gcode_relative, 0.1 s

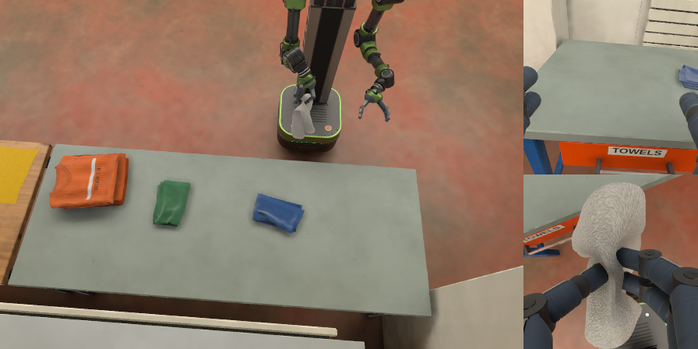R 527 -145 1088, 44 0 -90, -24 -97 -11, 5, tips 0 -10 142, 12 12 146, -12 12 146. L 558 216 1046, 99 -1 -14, -1 -100 0, 121, tips 0 70 146, 12 -68 147, -12 -68 147. Base. Camera 1602 -307 2599, -40 -1 -91, -6 100 2

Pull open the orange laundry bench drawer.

T1 G91 G1 X0.2 Y-0.2 Z-9.4 A0.0 B0.0 C0.0 S0.5
T2 G91 G1 X0.1 Y-0.2 Z-9.0 A0.0 B0.0 C0.0 S120.3
